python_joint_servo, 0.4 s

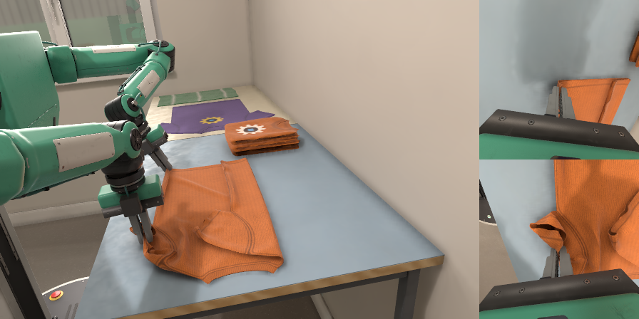R joints 97 73 -118 141 -109 74 -19, 363 -300 32, 6 0 -100, 100 0 6, 4. L joints 88 22 -111 133 50 -86 20, 415 47 27, 42 0 -91, 90 -12 42, 3. Torso joints 535. Base. Camera 461 -898 428, 17 90 -40, 97 -22 -9
right.servo_j([1.696, 1.267, -2.064, 2.455, -1.898, 1.284, -0.337])
right.gripper.move(0.004)
left.servo_j([1.528, 0.392, -1.930, 2.320, 0.877, -1.509, 0.341])
left.gripper.move(0.003)
torso.move(0.535)
base.move(0.000, 0.000, 0.000)

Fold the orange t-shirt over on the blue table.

right.servo_j([1.692, 1.273, -2.060, 2.459, -1.878, 1.290, -0.308])
right.gripper.move(0.023)
left.servo_j([1.528, 0.393, -1.930, 2.321, 0.877, -1.510, 0.342])
left.gripper.move(0.000)
